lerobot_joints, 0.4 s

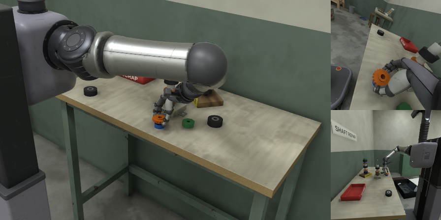R joints 130 77 21 119 -49 -40 -48, 342 -176 830, -30 17 -94, 49 87 0, 43, tips 13 11 104, 20 66 105, 6 66 105, -9 36 47. Torso joints 742. Base. Camera -429 -761 1396, 70 52 -48, 61 -79 4
{"j1.pos": 130.1, "j2.pos": 77.0, "j3.pos": 20.7, "j4.pos": 118.8, "j5.pos": -48.7, "j6.pos": -39.6, "j7.pos": -48.0, "grip.pos": 53, "thumb_x.pos": 12.5, "thumb_y.pos": 10.8, "thumb_z.pos": 104.4, "index_x.pos": 20.2, "index_y.pos": 66.2, "index_z.pos": 105.2, "middle_x.pos": 5.5, "middle_y.pos": 65.8, "middle_z.pos": 105.0, "ring_x.pos": -8.6, "ring_y.pos": 35.8, "ring_z.pos": 47.0, "t1.pos": 742.4, "forward.pos": 0.0, "left.pos": 0.0, "turn_left.pos": 0.0}

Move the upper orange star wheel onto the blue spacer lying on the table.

{"j1.pos": 128.4, "j2.pos": 76.2, "j3.pos": 21.0, "j4.pos": 118.4, "j5.pos": -47.9, "j6.pos": -38.1, "j7.pos": -49.3, "grip.pos": 35, "thumb_x.pos": 12.9, "thumb_y.pos": 23.0, "thumb_z.pos": 102.6, "index_x.pos": 19.0, "index_y.pos": 60.3, "index_z.pos": 105.1, "middle_x.pos": 5.5, "middle_y.pos": 59.0, "middle_z.pos": 104.2, "ring_x.pos": -8.5, "ring_y.pos": 35.4, "ring_z.pos": 47.7, "t1.pos": 742.4, "forward.pos": -0.1, "left.pos": 0.2, "turn_left.pos": 0.0}
